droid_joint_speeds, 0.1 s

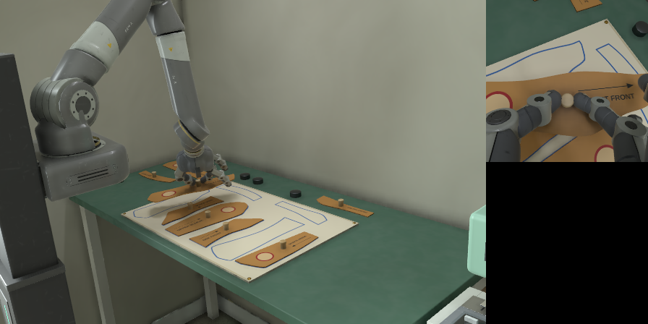R joints -20 46 -11 134 -41 -53 108, 493 209 88, 31 57 -76, 90 -43 5, 13, tips 0 -19 175, 30 95 176, 0 18 178, -30 94 177. Torso joints 864. Base. Camera -289 -1217 660, 53 79 -31, 81 -58 -8

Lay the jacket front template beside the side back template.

[-0.20, 0.10, 0.07, -0.30, -0.74, 0.03, 0.09, 1.00, 0.000, 0.000, 0.000, 0.000, 0.000, 0.000, 0.000, 0.000, 0.000, 0.000, 0.000, 0.000, -0.001, 0.000, 0.000, 0.00]
